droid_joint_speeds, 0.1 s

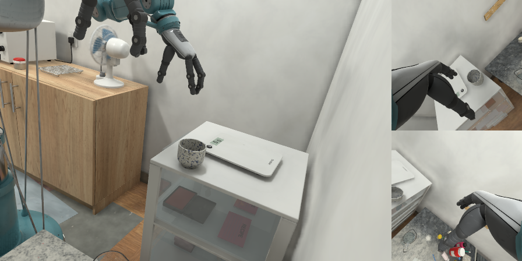R joints 51 10 -48 84 16 -86 45, 563 -67 1114, 0 0 -100, 100 0 0, 96, tips 15 -12 123, 21 106 124, 4 106 125. L joints 27 21 -24 86 18 -67 18, 540 224 994, 0 0 -100, -100 9 0, 96, tips 15 10 124, 21 -103 125, 4 -103 125. Torso joints 503. Camera 862 -399 1167, -34 86 -39, 89 42 16

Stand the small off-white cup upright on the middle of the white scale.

[0.00, 0.00, 0.00, 0.00, 0.00, 0.00, 0.00, 0.00, 0.000, 0.000, 0.000, 0.000, 0.000, 0.000, 0.000, 0.000, 0.000, 0.68, -0.51, -0.17, -1.55, 0.05, 0.67, -0.32, 0.00, 0.000, 0.000, 0.000, 0.000, 0.000, 0.000, 0.000, 0.000, 0.000, 0.000]
